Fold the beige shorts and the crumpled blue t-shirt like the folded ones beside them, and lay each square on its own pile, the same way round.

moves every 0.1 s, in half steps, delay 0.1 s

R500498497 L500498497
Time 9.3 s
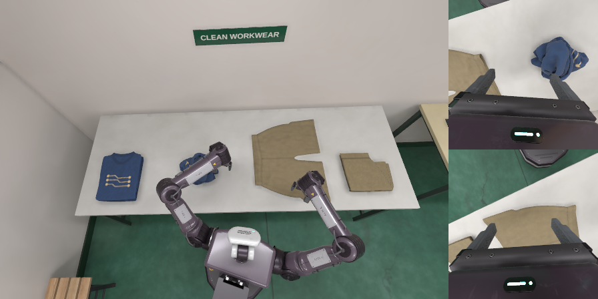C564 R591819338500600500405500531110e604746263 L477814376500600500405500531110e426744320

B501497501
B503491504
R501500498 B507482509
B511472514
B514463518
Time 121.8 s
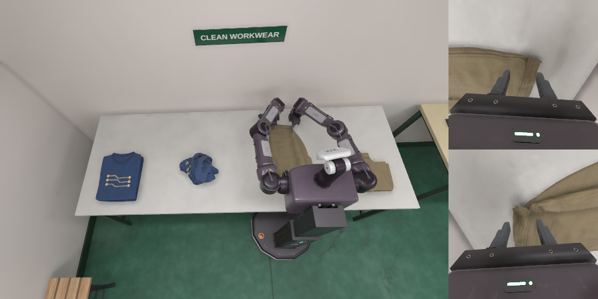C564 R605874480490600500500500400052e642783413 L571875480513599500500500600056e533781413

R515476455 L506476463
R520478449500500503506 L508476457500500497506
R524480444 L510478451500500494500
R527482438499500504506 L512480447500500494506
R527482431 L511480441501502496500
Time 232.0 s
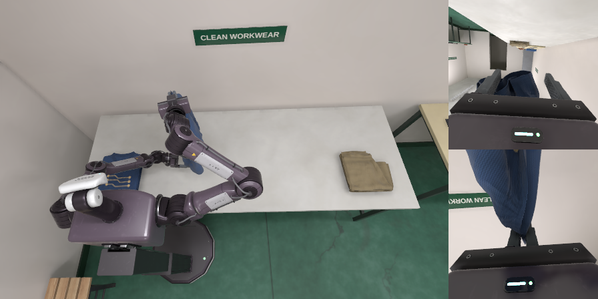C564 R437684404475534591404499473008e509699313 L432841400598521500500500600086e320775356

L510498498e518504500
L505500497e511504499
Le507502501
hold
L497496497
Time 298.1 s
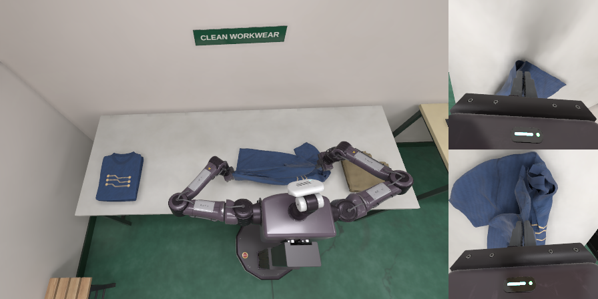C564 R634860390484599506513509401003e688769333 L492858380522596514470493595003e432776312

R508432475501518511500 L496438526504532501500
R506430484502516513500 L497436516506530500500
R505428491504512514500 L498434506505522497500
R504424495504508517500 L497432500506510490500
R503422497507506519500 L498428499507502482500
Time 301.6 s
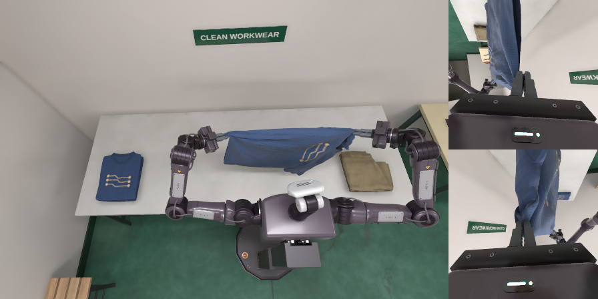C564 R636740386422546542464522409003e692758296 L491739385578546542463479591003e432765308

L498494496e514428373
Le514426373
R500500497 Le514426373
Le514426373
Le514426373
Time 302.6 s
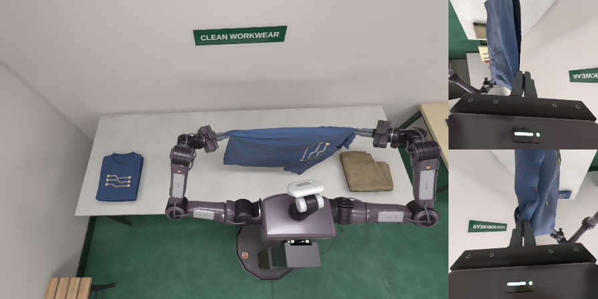C564 R636739386422546542464521409003e692758296 L491738385578546543463479590003e432764307

hold
hold
hold
hold
hold
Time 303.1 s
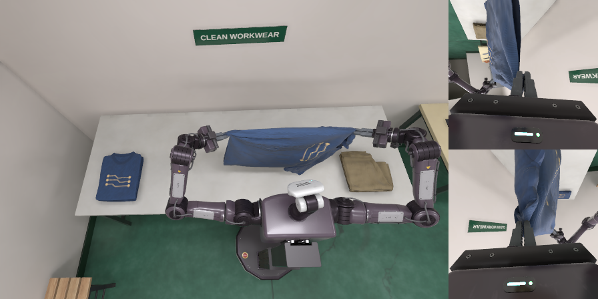C564 R636739386422546542464521409003e692758296 L491738385578546543463479590003e432764307

hold
hold
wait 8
B494500500
B482500500
B469500500
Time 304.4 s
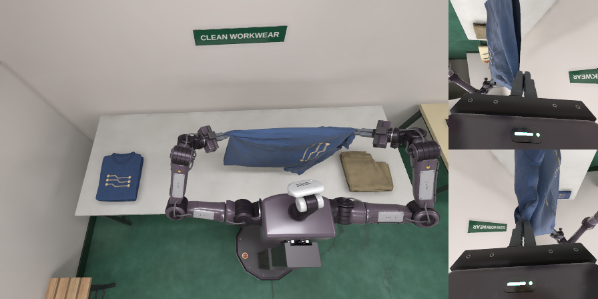C564 R636740386422546542464521409003e692758295 L491739385578546542463479591003e432764307

B458500500
B448499500
B442499500
B440499500
B441500500
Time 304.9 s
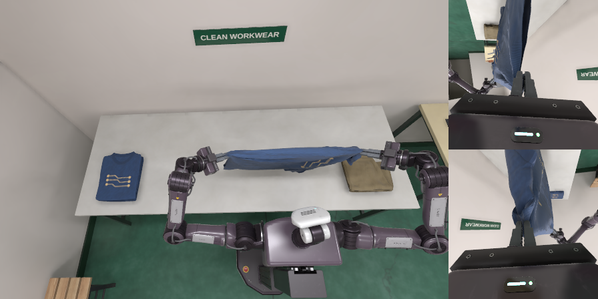C564 R637739356422546542464522409003e693758270 L491738355578545543463479590003e432765282

B444500500
B450500500
B460499500
B471499500
B483500500
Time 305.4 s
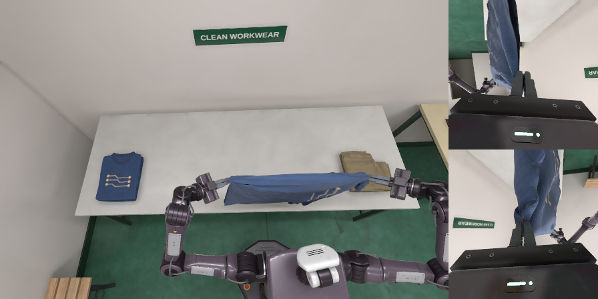C564 R637739329422546542464522409003e693757241 L491738328578545543463479590003e433764253

hold
hold
hold
hold
hold
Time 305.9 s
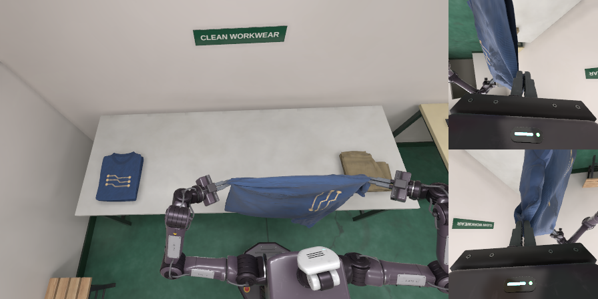C564 R637740329422546542464521409003e693758237 L491739328578546542463479591003e433764249

hold
hold
hold
hold
hold
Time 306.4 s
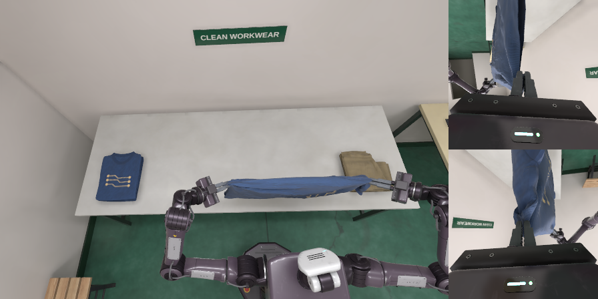C564 R637739327422546542464521409003e693758237 L492738326578546543463479590003e433764248

hold
hold
hold
hold
R500500497
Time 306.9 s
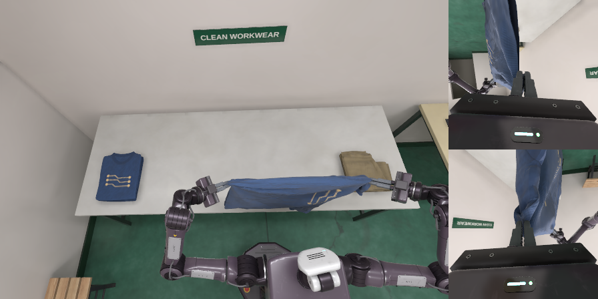C564 R637739327422546542464521409003e693758237 L492738326578546543463479590003e433764248

hold
hold
hold
hold
hold
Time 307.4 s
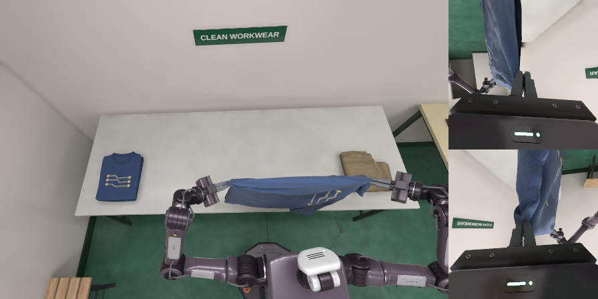C564 R637739327422546542464521409003e693758237 L491738326578546543463479590003e433764248

hold
hold
hold
hold
hold
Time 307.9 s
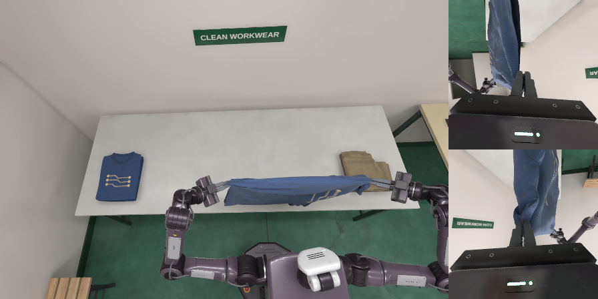C564 R637739327422546542464521409003e693758237 L491738326578546543463479590003e433764248

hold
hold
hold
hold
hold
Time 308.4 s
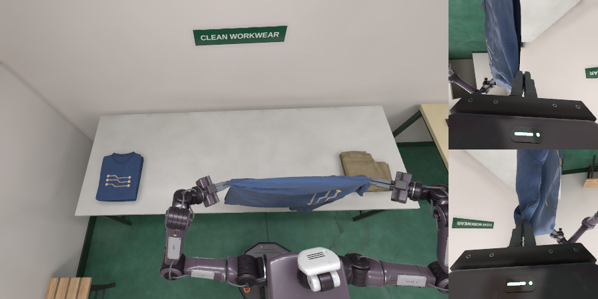C564 R637739327422546542464521409003e693758237 L491738326578546543463479590003e433764248

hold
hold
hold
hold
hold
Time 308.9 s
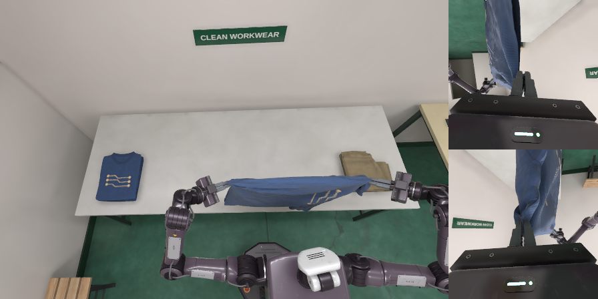C564 R637739327422546542464521409003e693758237 L491738326578546543463479590003e433764248

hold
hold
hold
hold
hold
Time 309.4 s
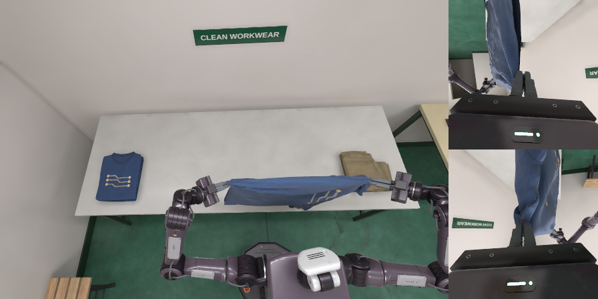C564 R637739327422546542464521409003e693758237 L491738326578546543463479590003e433764248

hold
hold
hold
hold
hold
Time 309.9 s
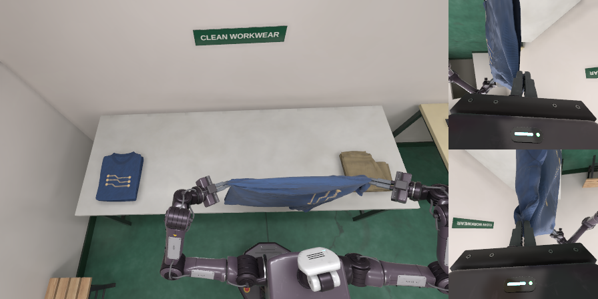C564 R637739327422546542464521409003e693758237 L491738326578546543463479590003e433764248

R501510493 L501510493
R501520490500500500500e505522504 L499522489500500500500
R500526487e505528504 L498528487
R502530486e503532505 L499532486500502500500
R500536484498498499500 L499534486
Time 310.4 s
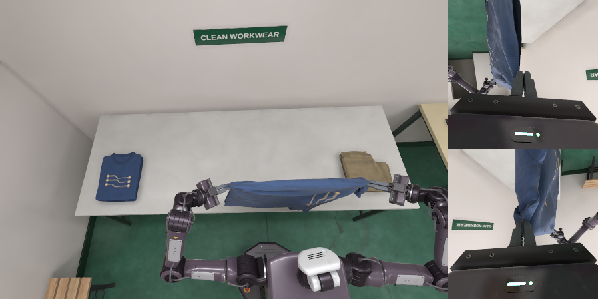C564 R637744326422546542464521409003e694763238 L491744324578546542463479591003e432768246

R500550482500498497500 L497548482499502502500
R498564477498498499500 L497564476
R498572472 L498574475499502502500
R499576473498498499500 L498578475e506542450
R500580479498496499500 L500580479499502502500e510530440
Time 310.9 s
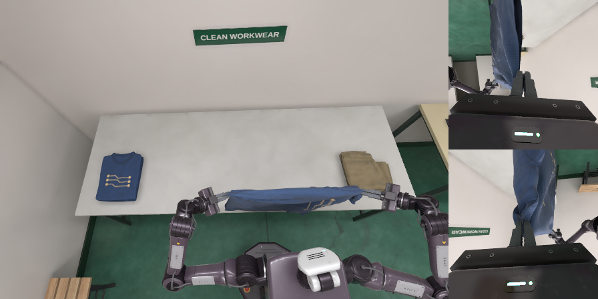C564 R637761320421547540466521408003e692767224 L491761319579547540465480592003e433779238

R500582482 L500580482499502502500e511520438
R500582484498498499500 L499582483497502503500e515516442
R500582484498498496500 L497582485499502504500
R500584484495496490500 L499582486498504509500
R500584484493492484500 L499584486493508515500e503480481
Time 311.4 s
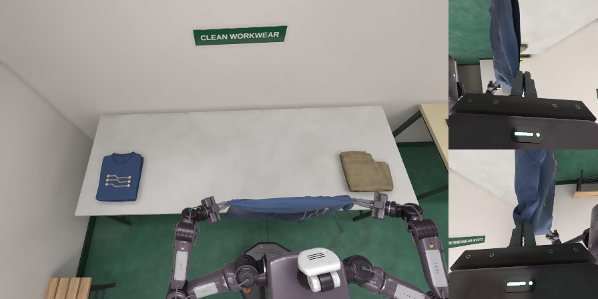C564 R636784316421550537469520407003e688768212 L491784315578550537468480593003e436785222

R500586487491490479500 L498588487490508521500
R500588487491492479500 L499588489490508521500
R500586487491492479500 L500586487490508521500e497476503
R500584487491492479500 L499586486492510522500e495472509
R500586487491492479500 L500586487493510520500e495480515
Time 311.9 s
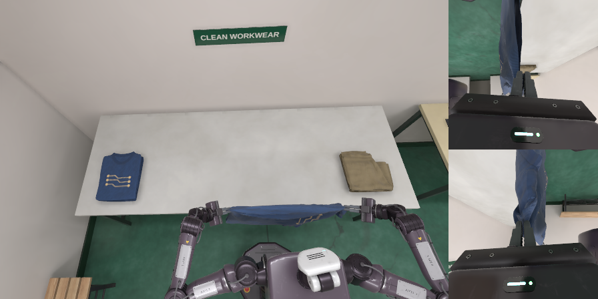C564 R636809313430566525481517403003e689762216 L491809312570567526480484597003e436779219

R501586490491490479500 L501584490492508519500e495484522
R501576493493492481500 L499574492493508518500e492490525
R501562493493494484500 L500564494494506516500
R501546493495494488500 L500548494495504512500
R501534496497496492500 L500532494497504510500
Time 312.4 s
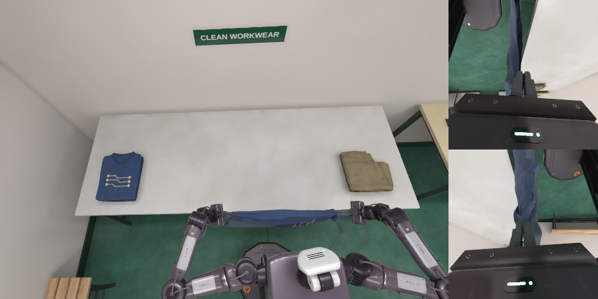C564 R636830311441579515491512401003e692762225 L491830310559579516489488599003e434775225

R501518496500498494500 L498518496
R501506496
R500498497500500500500 L500498497
hold
hold
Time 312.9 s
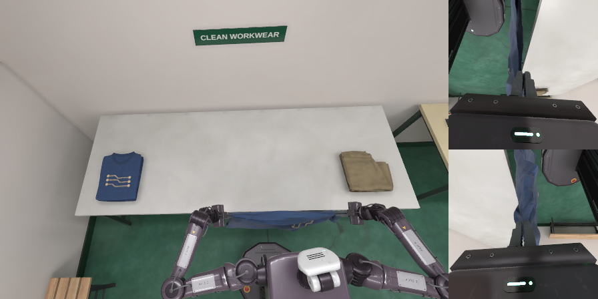C564 R636833311443581514493512401003e692762228 L491833310557581515491488599003e434775227

hold
hold
hold
hold
hold
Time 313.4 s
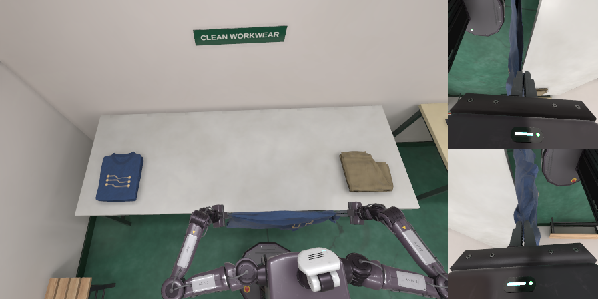C564 R636833311443581514493511401003e693762228 L491833310557581515491488599003e434775227

hold
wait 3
B504500500
B511500500
B519500500
B527500500
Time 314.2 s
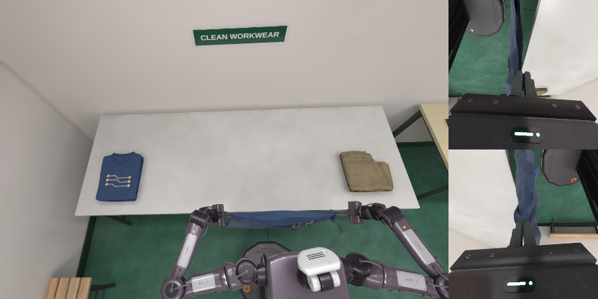C564 R636833312443581514493512401003e693762230 L491833311557581515491488599003e434775229

B535500500
R500502503 B540500500
B545499500
B549499501
B553500501
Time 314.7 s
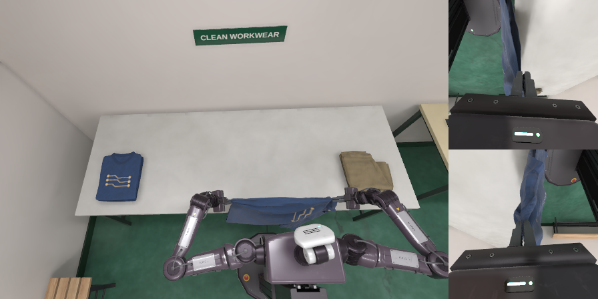C564 R636834333443581514493511401003e693762250 L491833332557581515491488599003e434775249

B555500500
B556500500
B556500500
B555500500
B553499500
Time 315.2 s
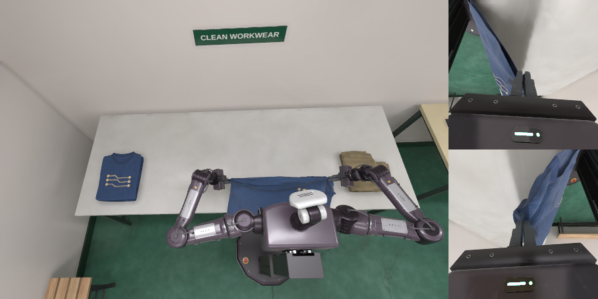C564 R636834364443581513493511401003e692762281 L491834363557581515491489599003e434775279

B550499501
B546500501
B540500500
B534500500
B527500500
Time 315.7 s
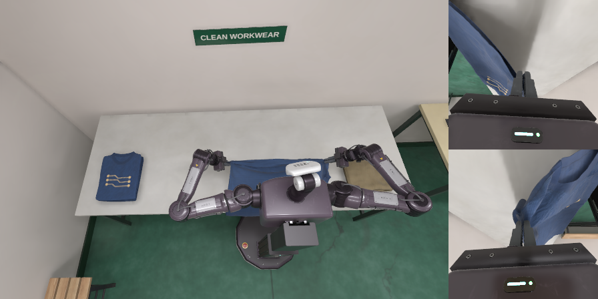C564 R636834391443581513493511401003e692762308 L491834390557581515491489599003e434775306

B519500500
B512500500
hold
hold
hold
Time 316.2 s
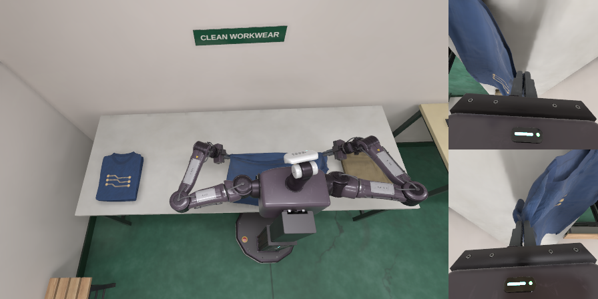C564 R636834401443581513493511401003e692762317 L490833399557581515491488599003e434775315

hold
hold
hold
hold
hold
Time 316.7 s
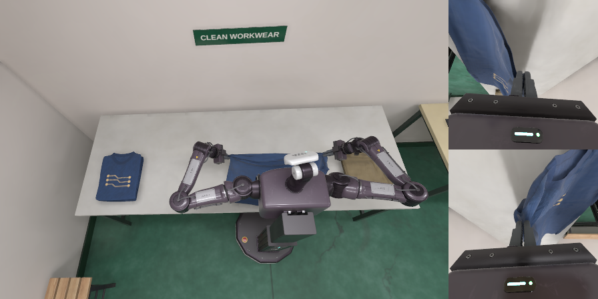C564 R636834400443581513493511401003e692762318 L490833399557581515491488599003e434775316

hold
hold
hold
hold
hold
